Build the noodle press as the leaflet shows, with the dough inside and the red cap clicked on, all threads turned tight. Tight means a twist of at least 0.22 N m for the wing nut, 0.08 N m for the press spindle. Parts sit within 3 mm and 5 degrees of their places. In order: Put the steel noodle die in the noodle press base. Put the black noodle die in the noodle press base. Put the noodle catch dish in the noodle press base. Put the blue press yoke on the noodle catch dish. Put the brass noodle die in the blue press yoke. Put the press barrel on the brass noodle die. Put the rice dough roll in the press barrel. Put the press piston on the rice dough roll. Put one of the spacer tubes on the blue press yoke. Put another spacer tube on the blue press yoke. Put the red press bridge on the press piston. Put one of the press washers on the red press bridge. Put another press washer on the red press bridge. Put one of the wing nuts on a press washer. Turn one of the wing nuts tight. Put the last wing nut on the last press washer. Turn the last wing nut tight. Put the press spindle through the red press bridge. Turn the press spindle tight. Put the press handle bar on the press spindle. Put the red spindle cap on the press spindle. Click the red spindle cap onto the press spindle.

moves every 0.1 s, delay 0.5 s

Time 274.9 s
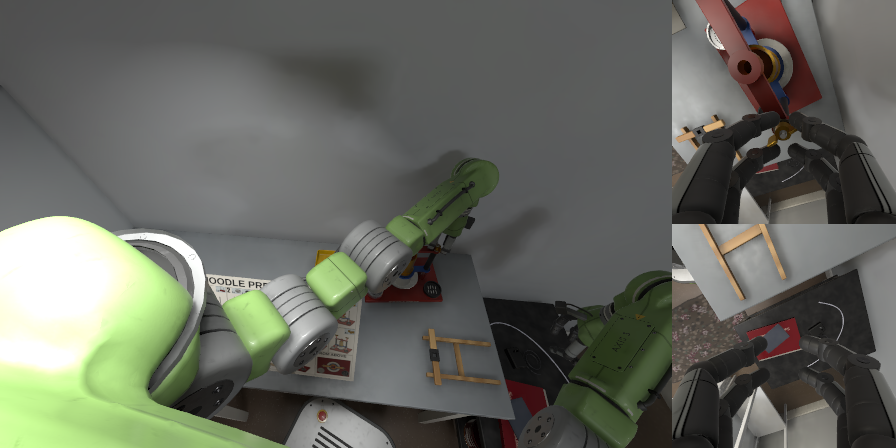C550 R637662291500600500548500588031t518476647i518523647m482523647r482477646e579614241 L577654358500600500552500585008t519512647i518488647m482489646r482512647e517592307 E528550

L497497500500470499500t498516500i500491500m500478501r500510500
L498493500500462499500t498515500m500478500
L498488499500462500500t500505500i500496500m500493499r500504500
L497483499500475500500t501497500m500505499
L492480499500488500500t501494501m500510500
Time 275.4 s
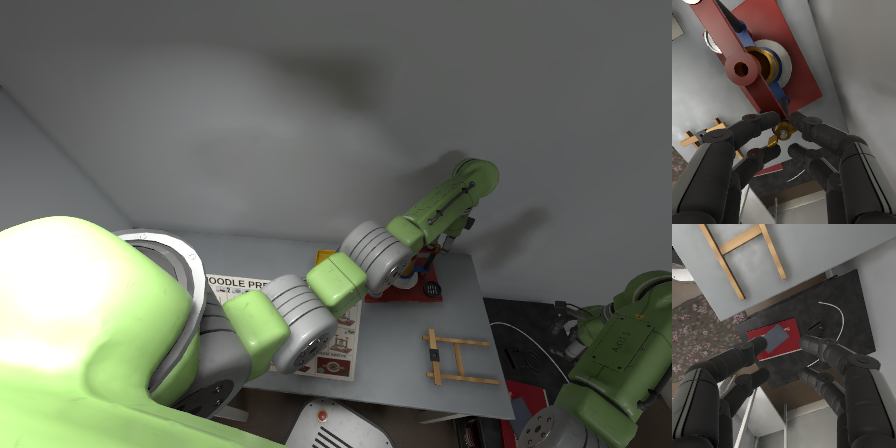C550 R637662291500600500548500588031t518476647i518523647m482523647r482477646e579614241 L577654358499600500551500586010t519513646i518487647m482489646r482513647e517592307 E528550

L476483500500487500500m500508500
L458488500500479500500
L443493501499473500500
L436494502499469500500
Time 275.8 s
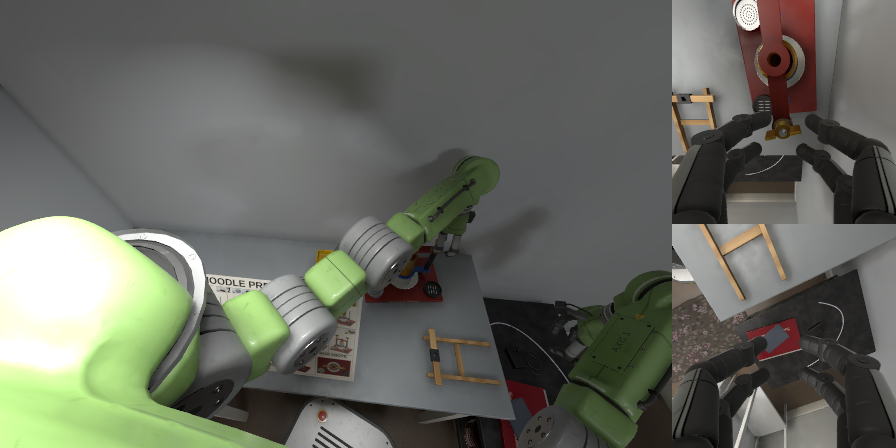C550 R637662291500600500548500588031t518476647i518523647m482523647r482477646e580614241 L577651357500600500501500600033t517528646i518479647m482468647r482522647e517587307 E528550

L434497502499467500500
L436499502499467501500
L436501503499467501500
L436503504499467501500
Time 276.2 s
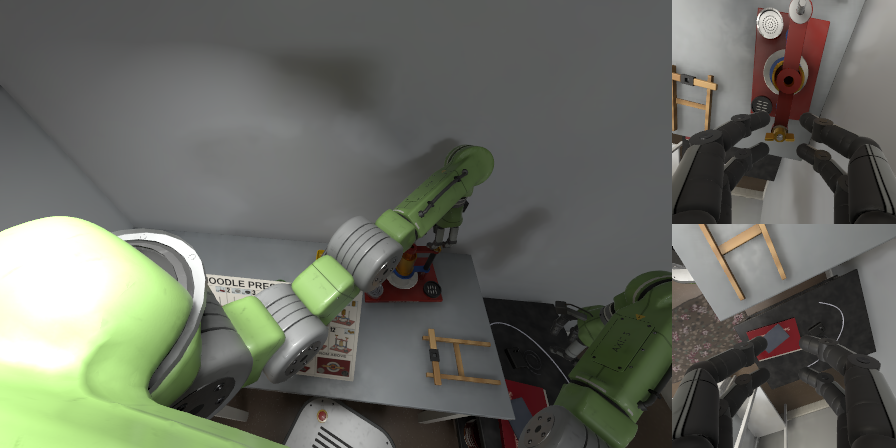C550 R637662291500600500548500588031t518476647i518523647m482523647r482477646e579614241 L565644358500600501477499597028t518522647i518478647m482477647r482522647e506589304 E528550

L436505505499467501500
L436506505500467501500
L436507506500467501500
L437509506499468501500
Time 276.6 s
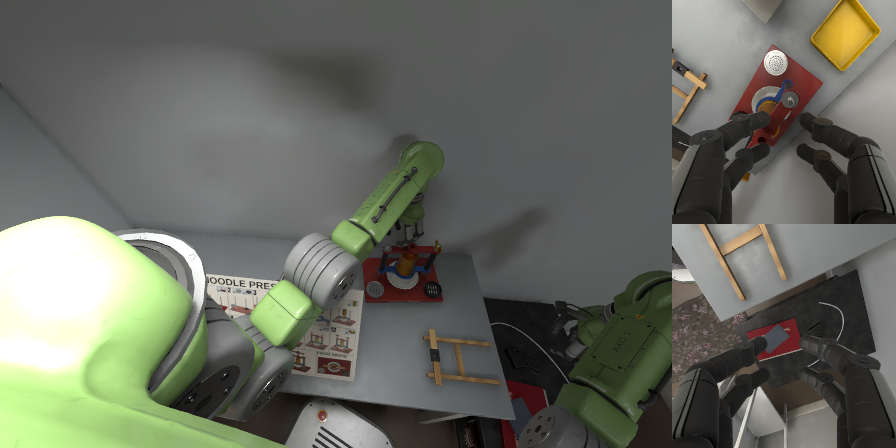C550 R637662291500600500548500588031t518476647i518523647m482523647r482477646e580614241 L540643359501600500436500576028t518522647i518478647m482478647r482522647e490591297 E528550

L441509505499470500500
L447509504500472500500
L458507503500478501500
L470504503500485501500
